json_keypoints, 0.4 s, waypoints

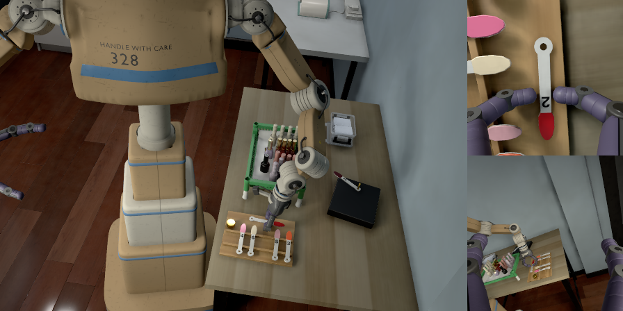R 427 -247 478, 23 97 -7, 87 -24 -43, 126, tips 0 -74 146, 0 74 147. L 271 336 7, -7 -19 -98, -94 35 0, 16, tips 0 16 130, 0 -17 130. Base. Camera 1113 33 1123, -71 15 -69, 14 99 7
{"right": {"points": [399.9, -363.6, 486.4, 363.9, -229.8, 509.4, 491.0, -264.5, 446.3], "thumb": [0.0, -74.4, 146.1], "index": [0.0, 73.6, 146.7]}, "left": {"points": [279.0, 359.5, 124.2, 253.5, 342.4, 6.8, 287.6, 329.8, 6.8], "thumb": [0.0, 16.3, 129.7], "index": [0.0, -16.6, 130.1]}, "base": [0.0, 0.0, 0.000]}

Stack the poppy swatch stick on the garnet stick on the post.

{"right": {"points": [399.9, -363.5, 486.5, 363.9, -229.7, 509.4, 491.1, -264.4, 446.5]}, "left": {"points": [278.8, 359.5, 123.2, 257.5, 340.8, 5.8, 283.1, 331.3, 5.8], "thumb": [0.0, 13.3, 129.7], "index": [0.0, -11.4, 131.0]}, "base": [0.1, 0.1, 0.000]}
